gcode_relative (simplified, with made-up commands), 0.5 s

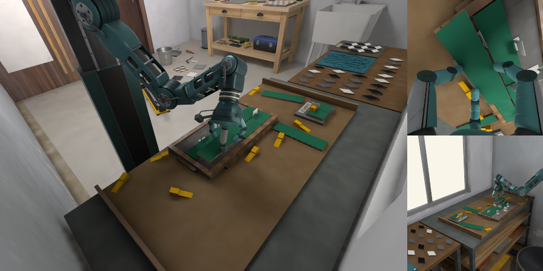R 495 176 88, -6 -1 -100, -63 78 3, 65, tips 0 -36 151, 42 24 153, -32 19 151. Base. Camera 896 -180 563, -64 43 -64, 60 80 -7

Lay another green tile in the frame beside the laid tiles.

G91 G1 X-2.2 Y1.3 Z-21.5 A-0.2 B0.2 C-0.3 S49.6
